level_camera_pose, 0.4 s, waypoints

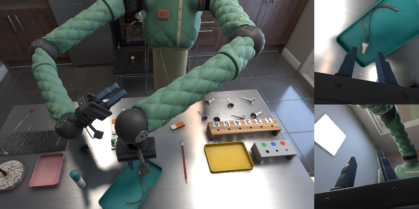R -131 448 482, 82 -46 34, 34 87 35, 40. L -67 612 306, 0 100 0, -99 0 -12, 36. Camera 708, -1 73 68, 100 2 0
R467612371582454534534587535040 L483653327500600500401500488036

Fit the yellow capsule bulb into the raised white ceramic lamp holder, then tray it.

L483643326
